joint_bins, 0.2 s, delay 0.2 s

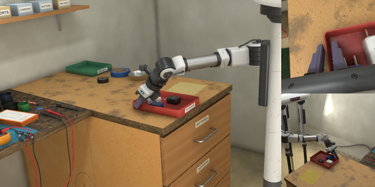R joints -82 86 -90 58 -127 63 57, -3 761 28, -1 65 -76, 100 4 2, 16. Torso joints 544. Camera -1055 -149 561, 72 61 -33, 63 -78 -8

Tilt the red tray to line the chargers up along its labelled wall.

128 128 128 128 128 128 128 0 128
